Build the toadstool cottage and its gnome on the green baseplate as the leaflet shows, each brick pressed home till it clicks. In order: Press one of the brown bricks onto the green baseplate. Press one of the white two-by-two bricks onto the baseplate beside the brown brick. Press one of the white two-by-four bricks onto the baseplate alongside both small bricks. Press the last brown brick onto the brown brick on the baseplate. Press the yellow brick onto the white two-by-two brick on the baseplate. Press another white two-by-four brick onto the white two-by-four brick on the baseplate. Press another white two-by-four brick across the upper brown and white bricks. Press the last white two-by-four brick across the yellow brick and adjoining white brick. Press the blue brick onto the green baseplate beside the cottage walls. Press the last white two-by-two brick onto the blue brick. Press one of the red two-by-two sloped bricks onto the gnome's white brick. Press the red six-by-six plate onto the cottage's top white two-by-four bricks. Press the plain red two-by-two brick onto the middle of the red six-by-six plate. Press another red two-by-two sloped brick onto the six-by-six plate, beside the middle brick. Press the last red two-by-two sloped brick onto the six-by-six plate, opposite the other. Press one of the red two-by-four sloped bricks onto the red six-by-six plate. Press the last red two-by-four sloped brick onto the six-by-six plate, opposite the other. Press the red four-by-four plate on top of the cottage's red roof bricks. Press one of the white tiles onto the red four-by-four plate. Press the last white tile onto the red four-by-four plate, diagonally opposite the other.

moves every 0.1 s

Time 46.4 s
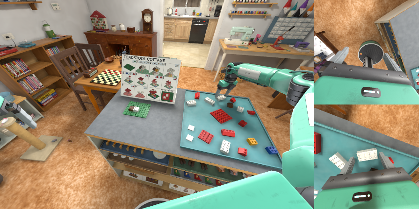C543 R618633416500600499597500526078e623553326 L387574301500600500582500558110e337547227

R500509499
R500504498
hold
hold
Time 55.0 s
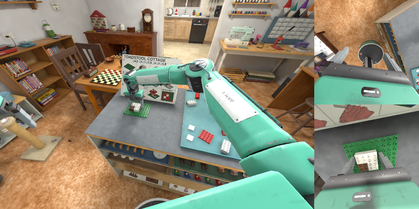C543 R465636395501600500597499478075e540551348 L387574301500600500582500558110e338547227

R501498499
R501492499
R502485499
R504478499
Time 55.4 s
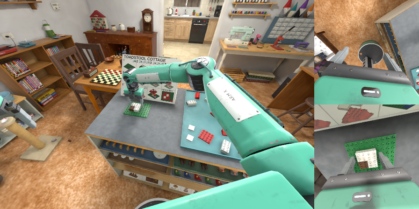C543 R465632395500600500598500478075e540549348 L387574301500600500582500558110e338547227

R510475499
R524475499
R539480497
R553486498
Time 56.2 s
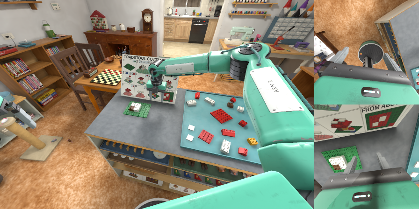C543 R503621393500600501597500477052e575537346 L387574301500600500582500558110e337547227

R563499497e549496488
R564499498499501500500e549498485
R563501498e546499483
R563501499500501500500e545502481
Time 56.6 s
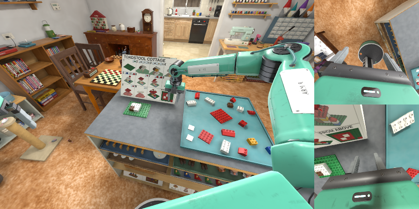C543 R529621392500600500597500476046e597536340 L387574301500600500582500558110e337547227

R563501499e543505480
R563501500500501499500e540506479
R563501501e537506478
R562502501500501500500e534508478
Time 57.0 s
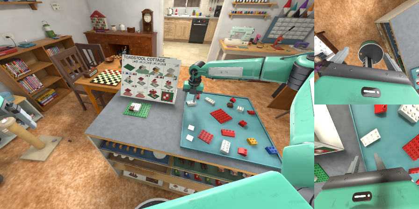C543 R556622392500600500597500475046e616538330 L387574301500600500582500558110e337547227

R563502502500502500500e532508477
R564502502e528508478
R563502502e525507478
R561503502500501500500e524512478
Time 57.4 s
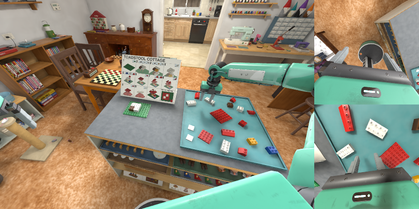C543 R583623393500600500596500473046e629541319 L387574301500600500582500558110e337547227

R562503502e522517480
R562503502
R561502503500501499500
R555502502
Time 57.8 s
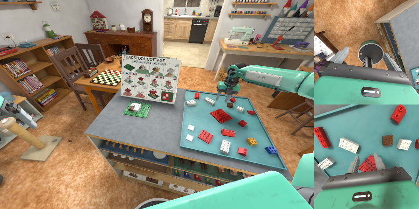C543 R609625395500600499596500472046e638547310 L387574301500600500582500558110e337547227

R547502501
R539501501500501500500
R530500501
R519500500
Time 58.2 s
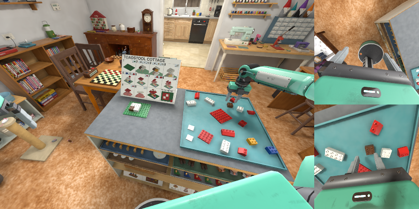C543 R624626395499600499596500471046e641549306 L387574301500600500582500558110e337547227

R512499500
hold
R501499499
hold
R500499499
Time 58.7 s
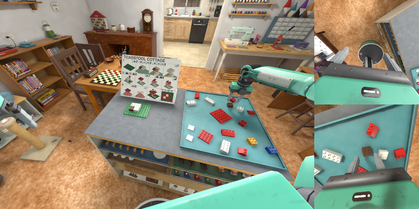C543 R626626395500600499596500471046e641549306 L387574301500600500582500558110e337547227

hold
hold
R498499499
hold
R498498499
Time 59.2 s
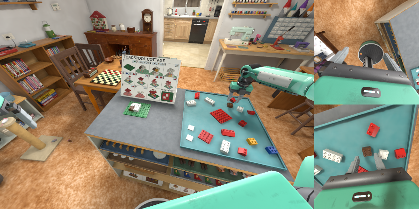C543 R626626395500600499596500471046e641549306 L387574301500600500582500558110e337547227

hold
hold
hold
R501505499
R501512500
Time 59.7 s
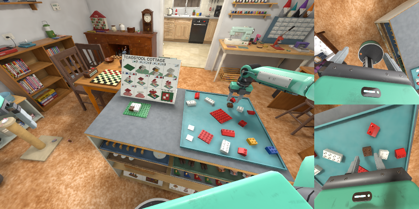C543 R626627395500600499596500471046e641550306 L387574301500600500582500558110e337547227

R501519500
R500521499e496503505
R500517499e496501505
R500509499501499500500
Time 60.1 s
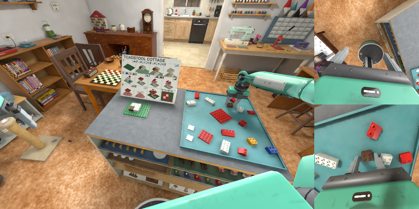C543 R626635395500600499596500471046e640551308 L387574301500600500582500558110e337547227

R500504498
hold
hold
hold
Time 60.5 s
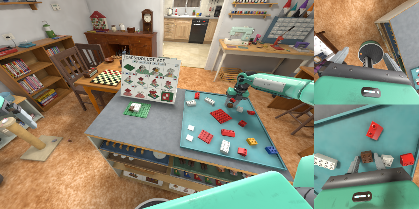C543 R626637395500600500596500472046e640552308 L387574301500600500582500558110e337547227

R500498500500500500460
R500498499500500500460
R499499499500500500467
hold
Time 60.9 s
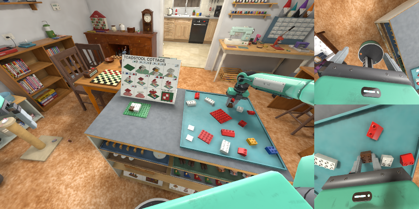C543 R626637395500600500596500472031e640552308 L387574301500600500582500558110e337547227

R500495499
R500487499
R499479499
R497474498
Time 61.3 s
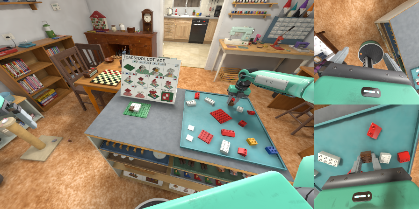C543 R626631395500600500596500471031e640550307 L387574301500600500582500558110e337547227

R486474497
R471477497
R454482497
R442488497e487489516
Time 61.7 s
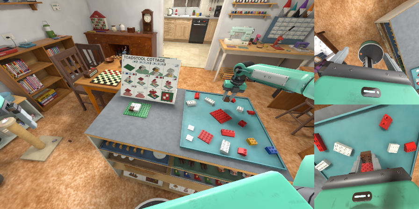C543 R611622395500600500596500472031e640548307 L386574301500600500582500558110e337547227

R436494496
R433496496500499500500
R434498495
R434499495
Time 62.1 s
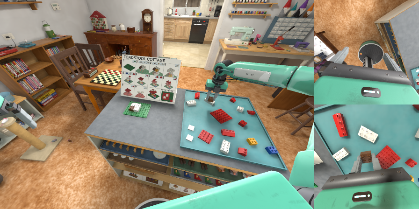C543 R583621394501600500596499472031e633544316 L387574301500600500582500558110e337547227

R434500496e471493528
R434499496500499501500e467491529
R433499496e464493529
R435499495500499500500e462496528
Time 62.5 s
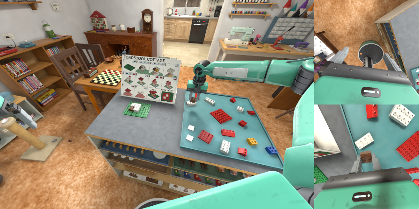C543 R555621393501600500596499473031e620541327 L387574301500600500582500558110e337547227

R434499495e458497528
R435499496e456497526
R435499496500499501500e454497524
R436499496e452499522
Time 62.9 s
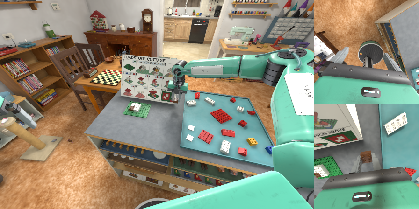C543 R527621391501600499597499474031e602539338 L387574301500600500582500558110e337547227

R435499496e449500520
R434499496
R434499496501499500500
R436499496
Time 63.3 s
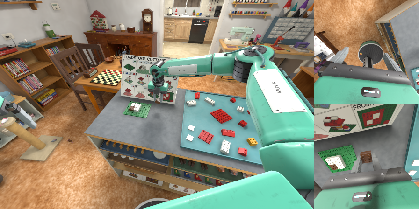C543 R499621390501600500597499475031e579539346 L387574301500600500582500558110e337547227

R436500495
R436501496500499501500
R439503496
R445506496
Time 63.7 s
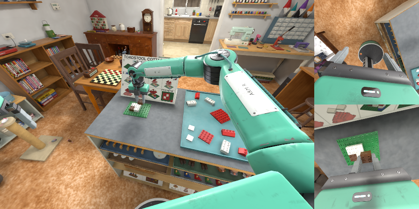C543 R471622389501600499597499476031e554543349 L387574301500600500582500558110e338547227

R456509497
R467512498501499500500
R480513499
R491511499
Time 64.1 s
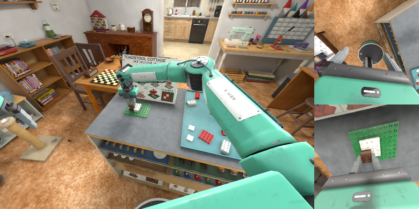C543 R458628389501600500597499477031e539548347 L387574301500600500582500558110e338547227

R498507499
hold
R502500499
hold
hold
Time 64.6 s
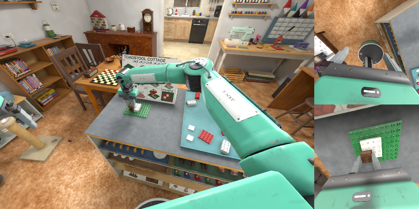C543 R458629389501600500597499477031e538550347 L387574301500600500582500558110e338547227

hold
hold
R503499500
hold
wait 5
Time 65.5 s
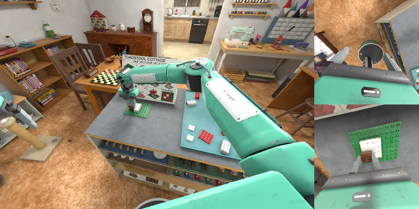C543 R458629389501600500597499477031e538550347 L387574301500600500582500558110e338547227

R502499497
R503500495499499501500
R503502497
R501502498e496500499
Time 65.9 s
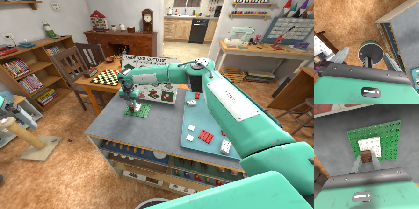C543 R459630388500600499597500478031e539550348 L387574301500600500582500558110e337547227

R500501498e495500499
R500500497
R500500499
R500500502
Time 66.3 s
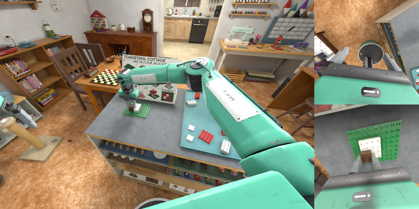C543 R458630388500600499597500478031e539549347 L387574301500600500582500558110e338547227

R503500502
R505500501
R505500498
R503501495
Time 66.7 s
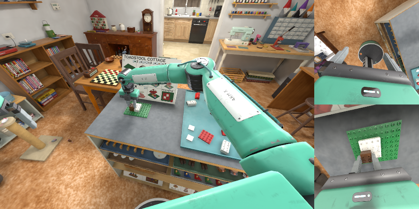C543 R459630388500600500597500478031e539549348 L387574301500600500582500558110e338547227

R500503497
R499506499
R499508500
R500510500501500500500
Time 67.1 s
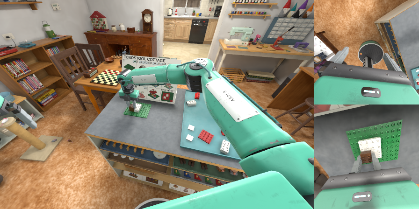C543 R459631388501600500597499478031e538550348 L387574301500600500582500558110e337547228

R500509500500500500500
R500509500499500500500
hold
hold
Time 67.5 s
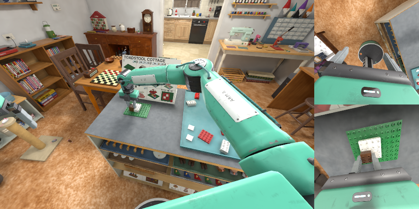C543 R459631389501600499597499478031e538550348 L387574302500600500582500558110e337547228

R501504499
R502500499
R502499499
R502499498499500501512
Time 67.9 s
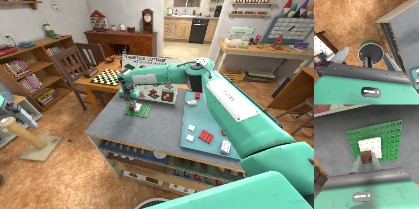C543 R459631388501600499597499478031e539550347 L387574301500600500582500558110e338547227

R501499498
R501499498500500500500
hold
R501497499
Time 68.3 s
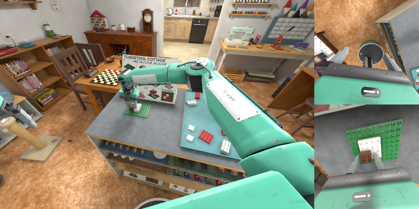C543 R459631388500600499597499478043e539550348 L387574301500600500582500558110e338547227

R501491500
R502483499
R505477497
R512475495
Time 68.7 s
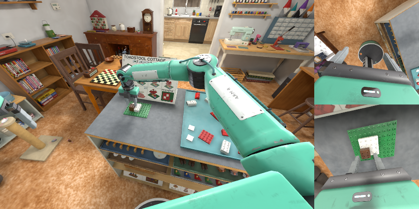C543 R460624387500600499597499478043e541546347 L387574301500600500582500558110e338547227

R527477490
R543483485500499500500
R555490481
R562495478500498500500
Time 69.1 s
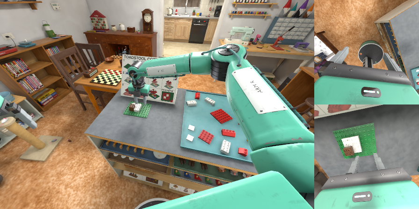C543 R479618381500600499598500479043e559539348 L387574301500600500582500558110e337547227

R563500477499497500500e561489493
R563503476499497500503
R563503477500497500500
R564504477500497499500
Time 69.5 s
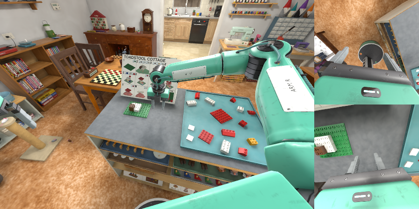C543 R505619371500600500599500483046e586535343 L387574301500600500582500558110e337547227

R565504477499497499500
R564504477499498500500
R564503477500498500500e556503470
R564503477500497499500e554504466
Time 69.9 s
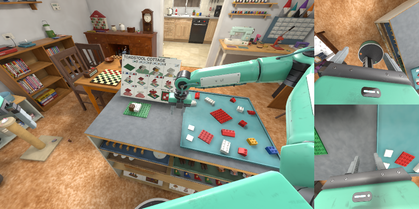C543 R532620361500600500599500487046e612536332 L387574301500600500582500558110e337548227

R564504477500497499500e554509461
R564505477499497500500e553514456
R564504477499497500500e552516450
R564503477500497499500e548522446
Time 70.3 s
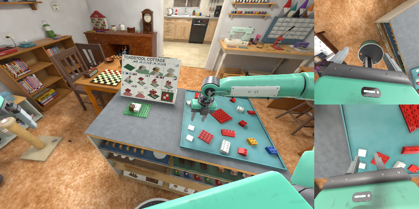C543 R558622351499600499600501491046e635541312 L387574301500600500582500558110e337547227

R563504477500497499500e546531440
R564504477500497499500
R564504477500498499500
R563503477500498499500
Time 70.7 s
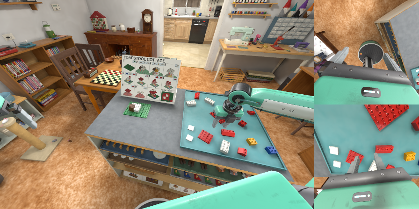C543 R584624341499600500600501495046e652554285 L386574301500600500582500558110e337548227

R564503476500497499500
R562503477500497499500e511532434
R558504479499497499500
R552503482500497499500
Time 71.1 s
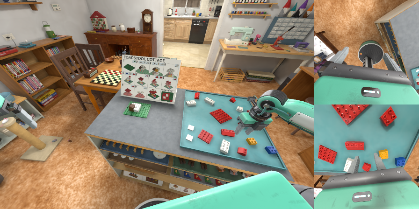C543 R609625332499600499600501500046e658567256 L386574302500600500582500558110e337548228

R543502485500498499500
R533501487500498499500
R522501491
R514501495e499505490
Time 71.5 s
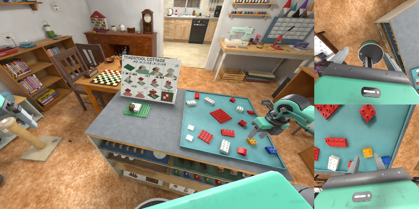C543 R622626328500600500600500502046e657571243 L386574302500600500582500558110e337547228

R506500498e499505498
Re500502500
R500499499
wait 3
R499499499
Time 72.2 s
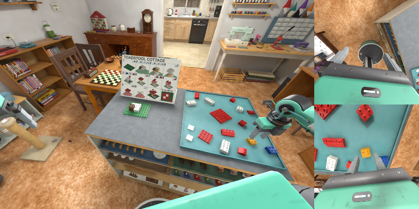C543 R623626327500600500600500502046e657573242 L386574302500600500582500558110e337547228

R498499499
hold
hold
hold
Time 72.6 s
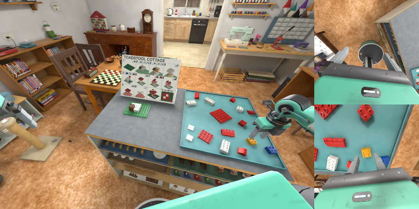C543 R622626327500600499600500502046e657572242 L386574302500600500582500558110e337547228

R498505498
R497512497500499500500
R498518498
R499520499
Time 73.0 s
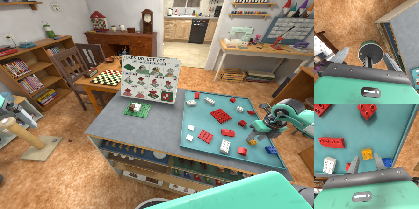C543 R621632327500600499600500503046e657572242 L386574302500600500582500558110e337547228

R500516499
R500510499e500501501
R500504500e500502501
Re500502501
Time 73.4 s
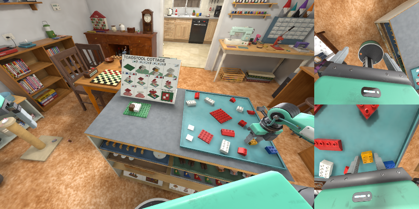C543 R621636327500600499600500503046e657572242 L386574302500600500582500558110e337547228

hold
hold
R500499499500500500460
R500499499500500500460
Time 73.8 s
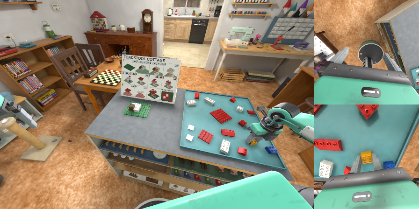C543 R621636327500600499600500503031e657572242 L386574302500600500582500558110e337547228

R500499499500500500467
hold
hold
R500492499
R499484499
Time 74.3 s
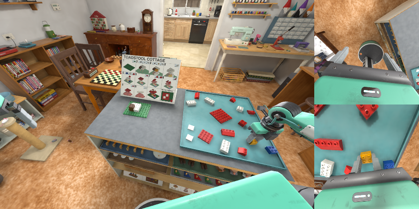C543 R621634327500600499600500503031e657572242 L386574302500600500582500558110e337547228

R498474499
R494467501
R482468505500498500500e501497517
R468472511500496500500e502493531
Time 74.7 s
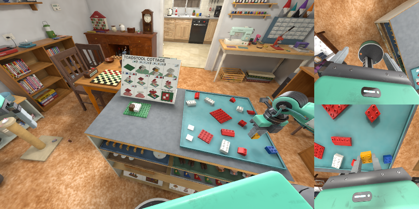C543 R616621329500600500600500505031e657571245 L386574302500600500582500558110e337548228

R455480516500492500500e502482544
R446486520499489500500e500474556
R441492521499487501500e494472563
R439495522500485501500
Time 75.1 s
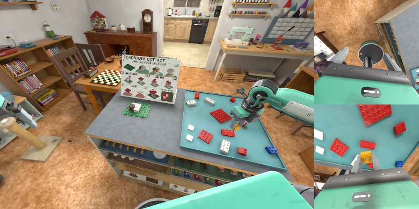C543 R593616338500600498598500522031e657561267 L386574302500600500582500558110e337547228

R440498521501484501500
R440499521501484501500
R440499521500484501500
R438499522500484501500e461471566
